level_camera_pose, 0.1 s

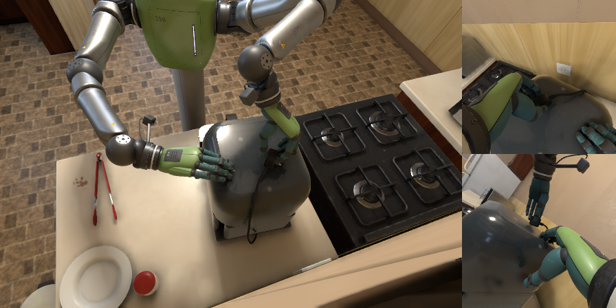R -13 594 302, 66 75 -8, 74 -66 -8, 96, tips 15 -12 123, 21 103 125, 4 106 125, -12 107 122, -28 103 103. L 134 533 317, -15 93 -33, -93 -3 35, 18, tips 16 -28 124, 21 -61 126, 4 -61 126, -13 -55 122, -28 -56 109. Camera 876, 5 86 51, 100 -6 0
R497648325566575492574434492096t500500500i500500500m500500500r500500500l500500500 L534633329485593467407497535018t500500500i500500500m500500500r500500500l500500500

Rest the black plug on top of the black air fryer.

R497650325565576492575435492087i499488503l499501500 L531633332486592462403495523003t502471490i499521491m501511495r500501499
